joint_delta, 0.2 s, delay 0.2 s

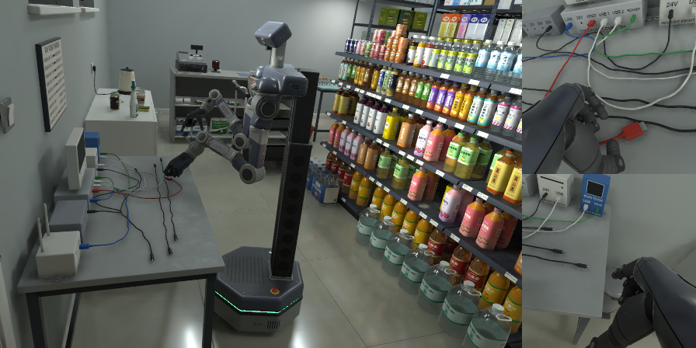R joints 20 17 13 113 31 -103 -12, 442 -271 157, 0 34 -94, 100 1 0, 72, tips 15 -12 123, 15 106 124, 6 44 74, -10 40 66, -21 40 59. L joints 13 8 -47 97 -30 -81 92, 484 92 32, 28 -23 -93, -64 -77 0, 18, tips 17 -24 107, 17 -69 108, 6 -44 74, -10 -40 66, -22 -39 59. Torso joints 613. Base. Camera 193 1783 752, -7 -93 -37, -99 4 10

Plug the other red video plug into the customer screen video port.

R500500500499500500500499t500500501i500500500m500500500r500500500l500500499 L488518499468509509521499t500499500i500501500m500500501r500500500l500500500 B500500500
